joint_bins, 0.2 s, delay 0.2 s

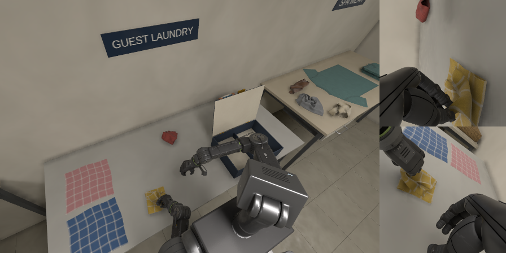R joints 69 38 -88 118 61 -58 19, 413 -21 162, -5 -10 -99, 43 90 -11, 24, tips 13 21 105, 17 58 105, 4 57 106, -11 58 102, -23 59 91. L joints -21 14 -30 128 -41 -73 4, 354 177 60, 18 59 -79, -96 29 0, 0, tips 13 -31 106, 20 -43 106, 3 -42 106, -10 -38 102, -24 -40 92. Torso joints 800. Base. Camera 51 213 1116, 54 -33 -77, -47 -88 5

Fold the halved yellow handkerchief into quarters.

128 128 128 128 128 128 128 76 128 128 128 128 128 128 128 128 128 128 128 128 128 128 128 128 128 128 128 128 128 128 0 128 128 128 128 128 128 128 128 128 128 128 128 128 128 128 128 128 128 128
